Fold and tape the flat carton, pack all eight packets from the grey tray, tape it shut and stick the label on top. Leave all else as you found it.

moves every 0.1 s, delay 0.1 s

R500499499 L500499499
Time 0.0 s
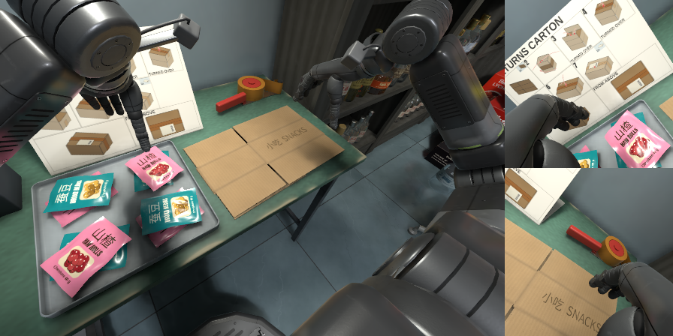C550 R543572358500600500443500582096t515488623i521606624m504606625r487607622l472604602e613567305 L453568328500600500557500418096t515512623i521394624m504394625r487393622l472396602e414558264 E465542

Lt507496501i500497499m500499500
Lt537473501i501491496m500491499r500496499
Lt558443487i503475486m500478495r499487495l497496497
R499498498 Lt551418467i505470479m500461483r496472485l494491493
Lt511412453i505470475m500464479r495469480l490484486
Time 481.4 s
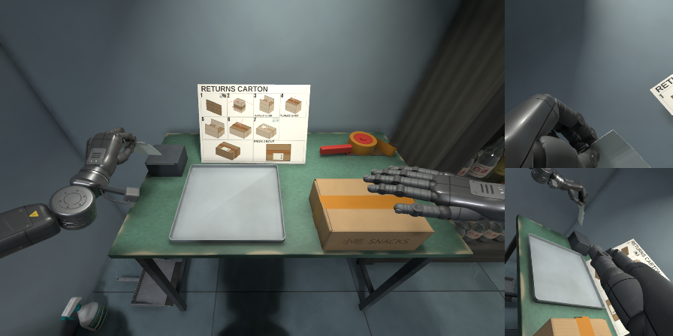C544 R572588306471594518420466549029t555604575i527643597m504654602r482645598l460623585e636544218 L416592369501553585500585447000t516452621i522444625m504442624r488447620l473444609e367569257 E503541

hold
hold
hold
Lt503481491i498517493m500509496r500501500
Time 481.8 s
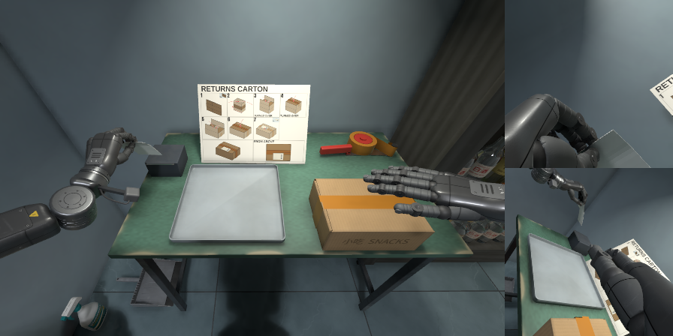C544 R572588306471594518420466549029t555604575i527643597m504654602r482645598l460623585e636544218 L416592369501553585500585447000t516452621i522444625m504442624r488447620l473444609e367569257 E503541

hold
hold
hold
hold
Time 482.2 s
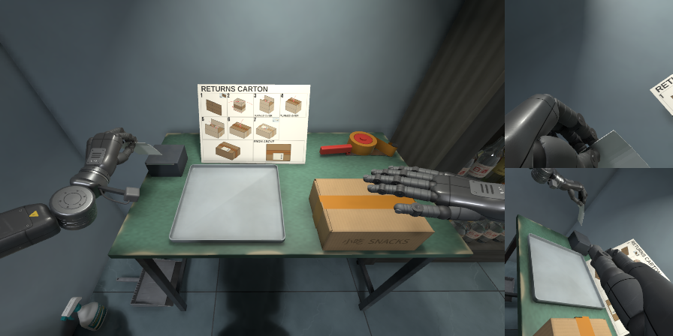C544 R572588306471594518420466549029t555604575i527643597m504654602r482645598l460623585e636544218 L416592369501553585500585447000t516453622i522444625m504443624r488448620l473444609e367569257 E503541

hold
hold
hold
hold
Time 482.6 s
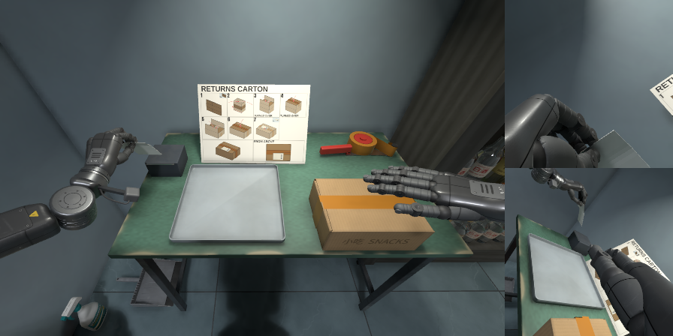C544 R572588306471594518420466549029t555604575i527643597m504654602r482645598l460623585e636544218 L416592369501553585500585447000t516453622i522444625m504443624r488448620l473444609e367569257 E503541

hold
hold
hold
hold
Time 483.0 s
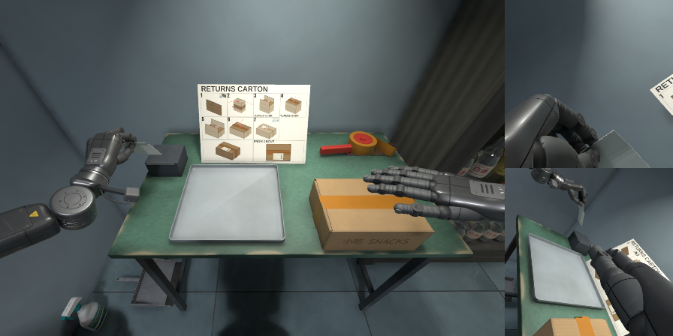C544 R572588306471594518420466549029t555604575i527643597m504654602r482645598l460623585e636544218 L416592369501553585500585447000t516453622i522444625m504443624r488448620l473444609e367569257 E503541

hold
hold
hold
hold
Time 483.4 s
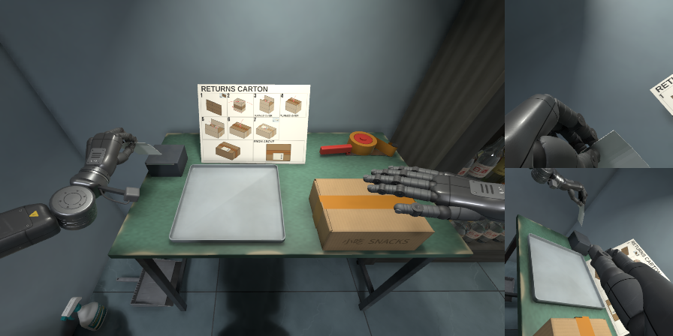C544 R572588306471594518420466549029t555604575i527643597m504654602r482645598l460623585e636544218 L416592369501553585500585447000t516453622i522444625m504443624r488448620l473444609e367569257 E503541

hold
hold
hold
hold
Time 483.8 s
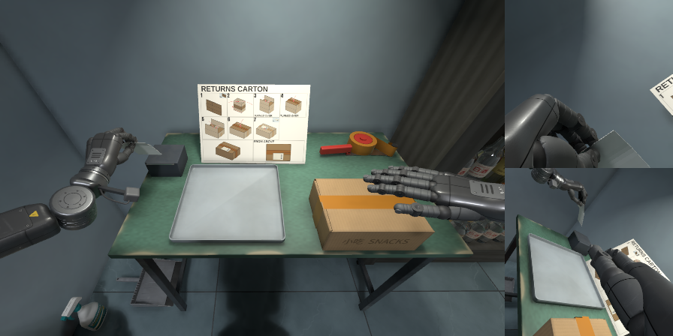C544 R572588306471594518420466549029t555604575i527643597m504654602r482645598l460623585e636544218 L416592369501553585500585447000t516453622i522444625m504443624r488448620l473444609e367569257 E503541

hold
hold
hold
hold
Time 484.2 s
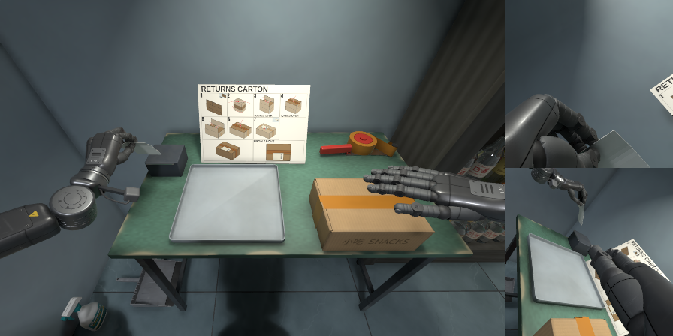C544 R572588306471594518420466549029t555604575i527643597m504654602r482645598l460623585e636544218 L416592369501553585500585447000t516453622i522444625m504443624r488448620l473444609e367569257 E503541

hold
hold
Lt503481490i497517492m501509495r500501500
hold
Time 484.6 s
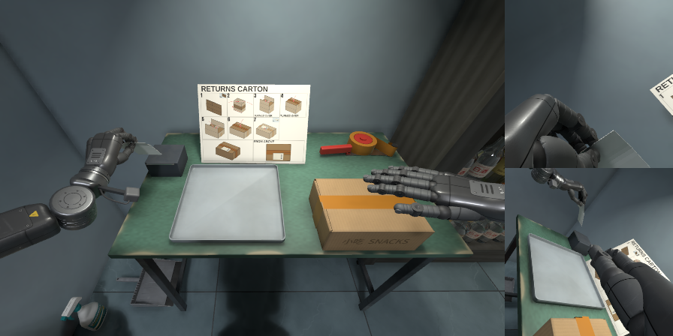C544 R572588306471594518420466549029t555604575i527643597m504654602r482645598l460623585e636544218 L416592369501553585500585447000t516453622i522444625m504443624r488448620l473444609e367569257 E503541

hold
Li502516493m501507496r500501500
hold
hold
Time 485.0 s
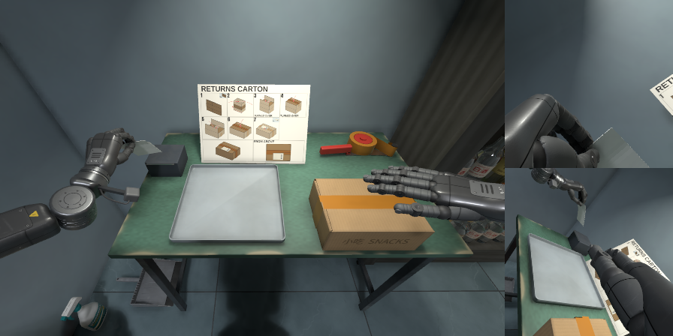C544 R572588306471594518420466549029t555604575i527643597m504654602r482645598l460623585e636544218 L416592369501553585500585447000t515453622i517444625m504445623r488449620l473444609e367569257 E503541

hold
hold
hold
hold
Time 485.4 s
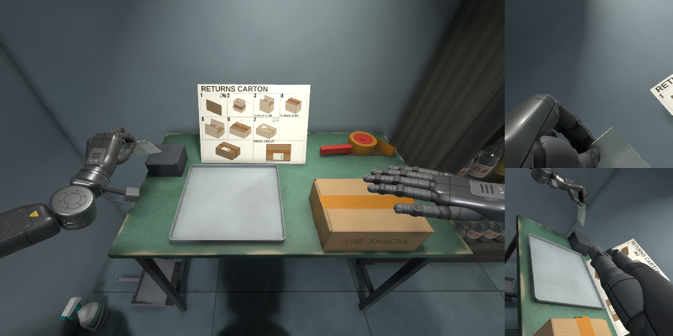C544 R572588306471594518420466549029t555604575i527643597m504654602r482645598l460623585e636544218 L416592369501553585500585447000t516453622i518444625m505444623r488449620l473444609e367569257 E503541

hold
hold
hold
Lt502481491i502517492r500501500
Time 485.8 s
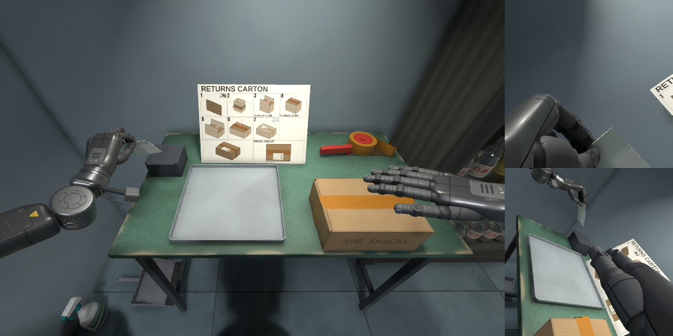C544 R572588306471594518420466549029t555604575i527643597m504654602r482645598l460623585e636544218 L416592369501553585500585447000t516453622i518444625m505444623r488449620l473444609e367569257 E503541

hold
hold
hold
Lt500481490r500499500
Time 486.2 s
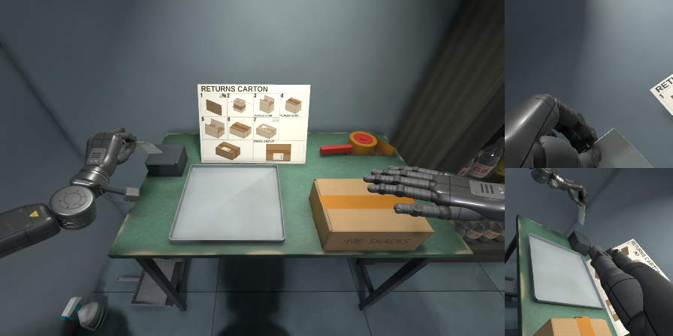C544 R572588306471594518420466549029t555604575i527643597m504654602r482645598l460623585e636544218 L416592369501553585500585447000t518453622i522444625m505444623r488450620l473444609e367569257 E503541

hold
hold
hold
Lm499507497r500501500
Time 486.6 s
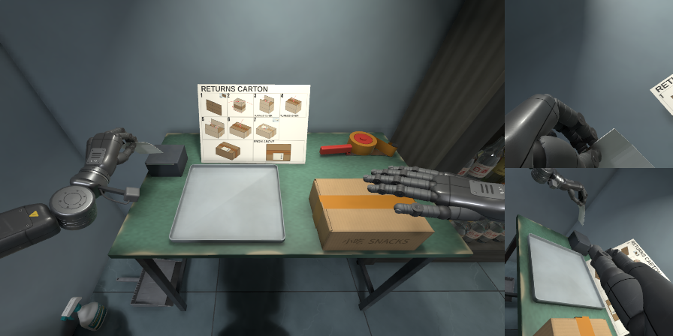C544 R572588306471594518420466549029t555604575i527643597m504654602r482645598l460623585e636544218 L416592369501553585500585447000t517453622i523444625m505444623r488449620l473444609e367569257 E503541

hold
hold
hold
hold
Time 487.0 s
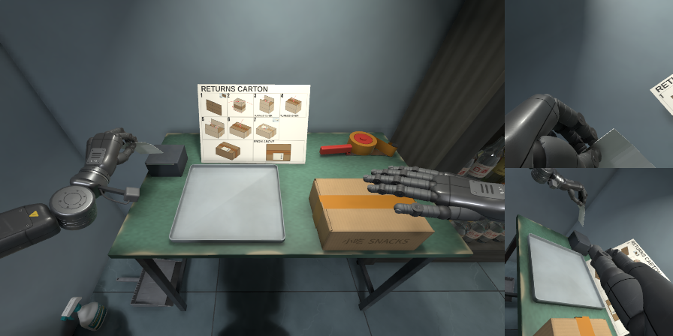C544 R572588306471594518420466549029t555604575i527643597m504654602r482645598l460623585e636544218 L416592369501553585500585447000t517453622i523444625m504444624r488450620l473444609e367569257 E503541

Lr500499500
hold
hold
hold
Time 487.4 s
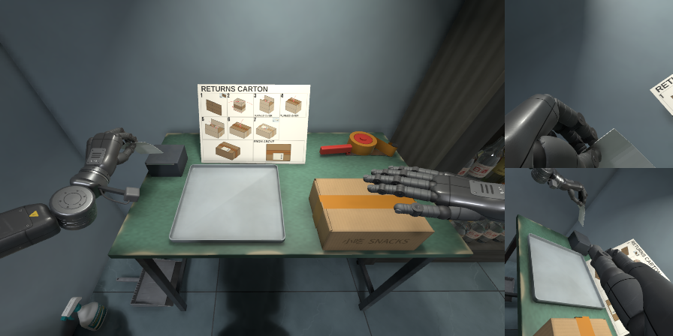C544 R572588306471594518420466549029t555604575i527643597m504654602r482645598l460623585e636544218 L416592369501553585500585447000t517453622i523444625m504444624r488450620l473444609e367569257 E503541

Lt499481491i497517492r500501500
hold
hold
hold
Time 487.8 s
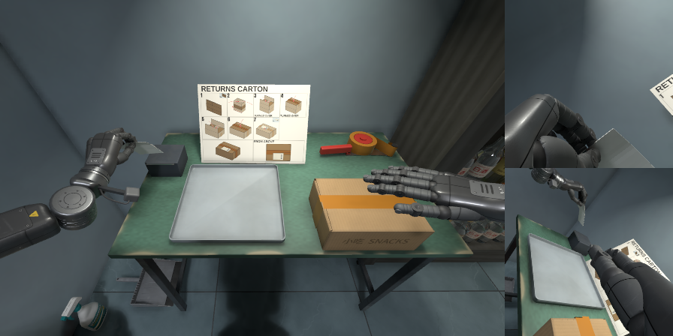C544 R572588306471594518420466549029t555604575i527643597m504654602r482645598l460623585e636544218 L416592369501553585500585447000t516453622i519444625m504444624r488450620l473444609e367569257 E503541

Li501517493m501507496r500499500
hold
hold
hold
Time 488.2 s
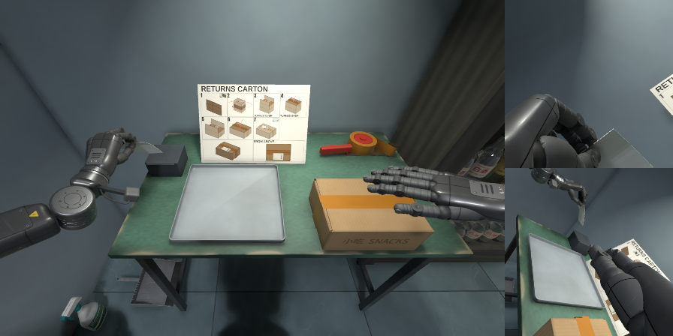C544 R572588306471594518420466549029t555604575i527643597m504654602r482645598l460623585e636544218 L416592369501553585500585447000t517453622i522444625m504444624r488450620l473444609e367569257 E503541

Lr500501500
hold
hold
hold
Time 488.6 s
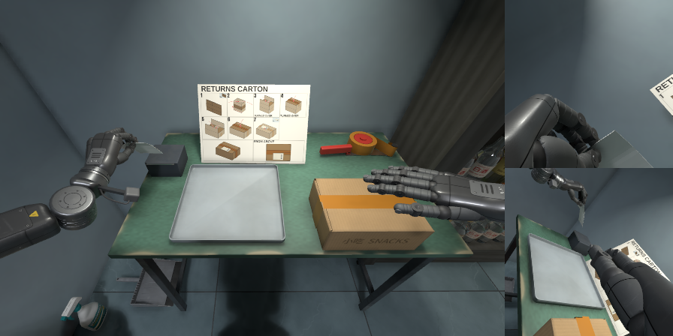C544 R572588306471594518420466549029t555604575i527643597m504654602r482645598l460623585e636544218 L416592369501553585500585447000t517454622i523445625m504443624r488450620l473444609e367569257 E503541

Li496517492r500499500
hold
hold
Li502516493r500501500
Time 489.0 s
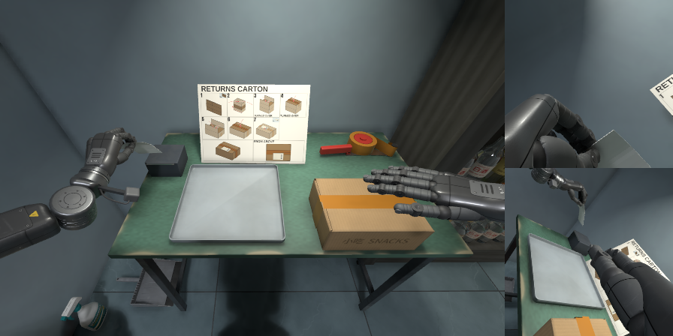C544 R572588306471594518420466549029t555604575i527643597m504654602r482645598l460623585e636544218 L416592369501553585500585447000t515453622i518444625m504444623r488450620l473444609e367569257 E503541

hold
hold
Li500517492r500499500
hold
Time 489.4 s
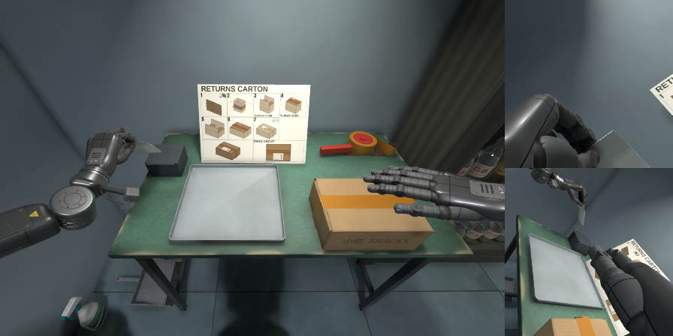C544 R572588306471594518420466549029t555604575i527643597m504654602r482645598l460623585e636544218 L416592369501553585500585447000t515454622i520444625m504444623r488450620l473444609e367569257 E503541

hold
hold
Lr500501500
hold
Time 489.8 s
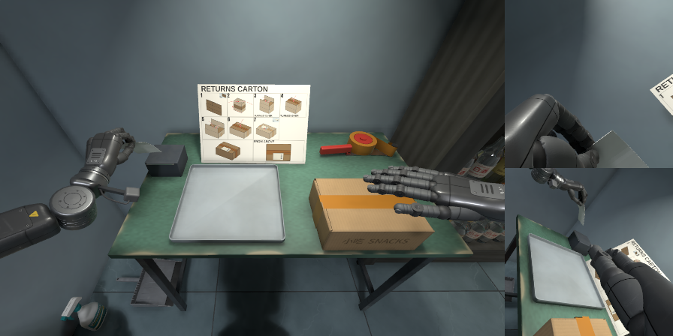C544 R572588306471594518420466549029t555604575i527643597m504654602r482645598l460623585e636544218 L416592369501553585500585447000t514453622i517444625m504444623r488449620l473444609e367569257 E503541

hold
hold
hold
hold
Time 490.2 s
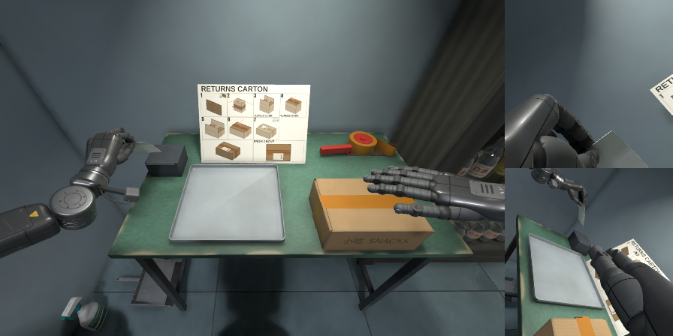C544 R572588306471594518420466549029t555604575i527643597m504654602r482645598l460623585e636544218 L416592369501553585500585447000t514453622i517444625m504444623r488450620l473444609e367569257 E503541

hold
hold
hold
Le500505497
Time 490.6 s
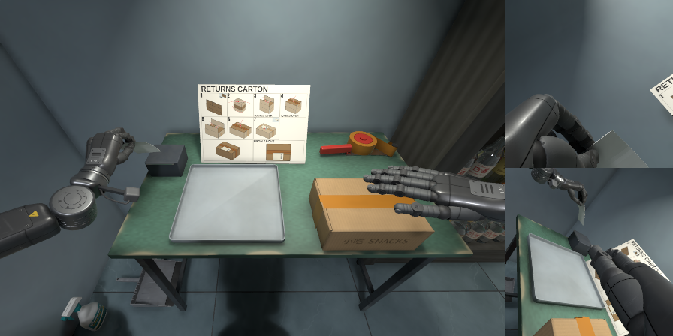C544 R572588306471594518420466549029t555604575i527643597m504654602r482645598l460623585e636544218 L416592369501553585500585447000t514453622i517444625m504444623r488450620l473444609e367569257 E503541

Le501510496
L500500500e501513494
Le502515494
Le503516494
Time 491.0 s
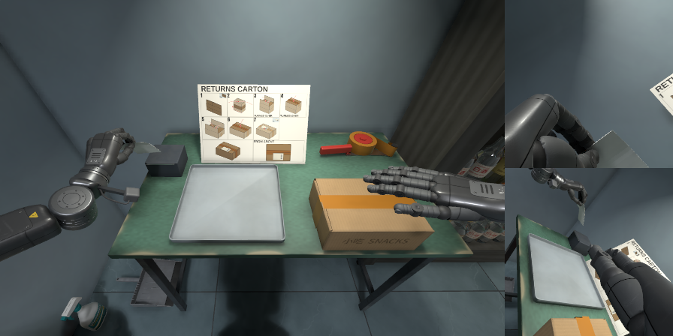C544 R572588306471594518420466549029t555604575i527643597m504654602r482645598l460623585e636544218 L416592369501553585500585447000t514453622i517444625m504444623r488450620l473444609e367574255 E503541

Le503518493
Le504520493
Le506522493
Le507524492
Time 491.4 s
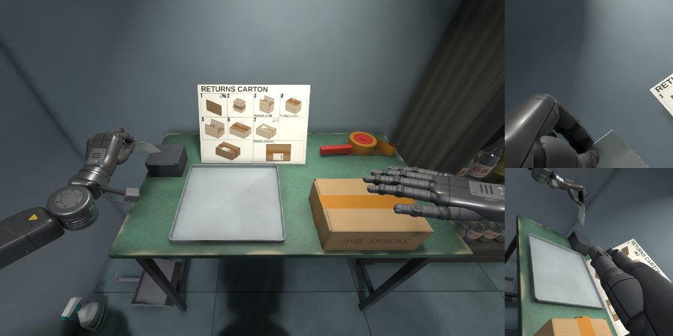C544 R572588306471594518420466549029t555604575i527643597m504654602r482645598l460623585e636544218 L416592369501553585500585447000t514453622i517444625m504444623r488450620l473444609e369581252 E503541

Lt502481490i503518492m500506497r500499500e509526492
Le511527493
Le512527493
Li500516493r500501500e514528494
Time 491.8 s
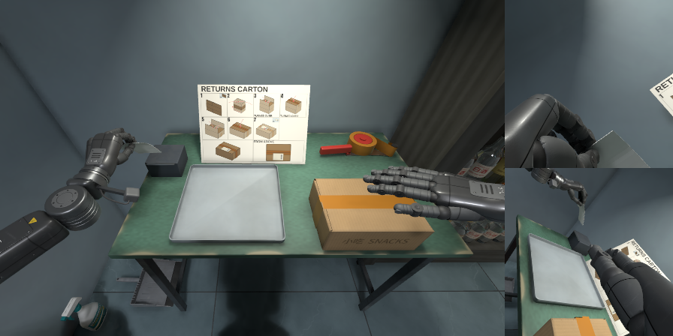C544 R572588306471594518420466549029t555604575i527643597m504654602r482645598l460623585e636544218 L416592369501553585500585447000t515453622i520444625m504444623r488450620l473444609e372589250 E503541

Le515528494
Le516527495
Lr500499500e517525496
Le518524497
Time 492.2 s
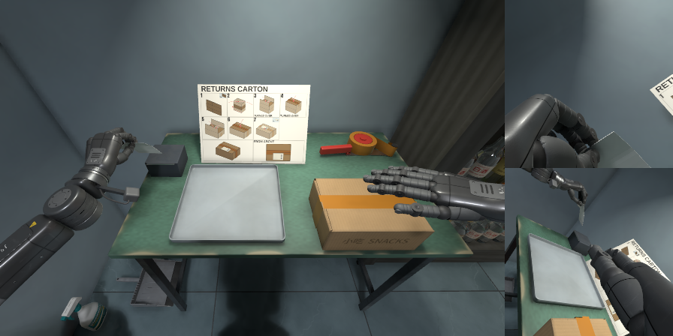C544 R572588306471594518420466549029t555604575i527643597m504654602r482645598l460623585e636544218 L416592369501553585500585447000t515453622i522444625m504443624r488450620l473444609e379602247 E503541

L500499501501500500500e519523497
Lt501481491r500501500e519521498
Le518520499
L501500500e518519499
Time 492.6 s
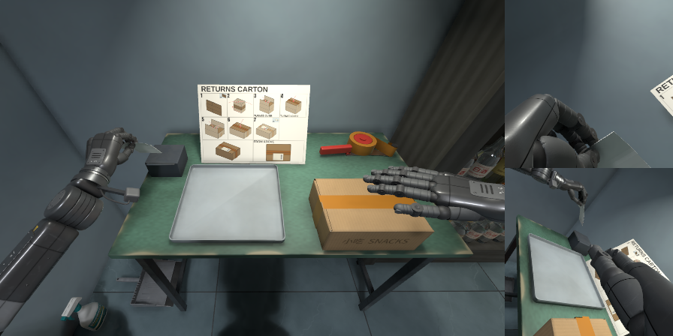C544 R572588306471594518420466549029t555604575i527643597m504654602r482645598l460623585e636544218 L416592369501553585500585447000t515453622i522444625m504443624r488449621l473444609e385609247 E503541

R505501502 L508500498500503500500r500499500e513513499
R512504503 L519499494501506500500
R521509506499500499500 L533499490501509500500
R528512507499499498500 L546499486501512500500r500501500
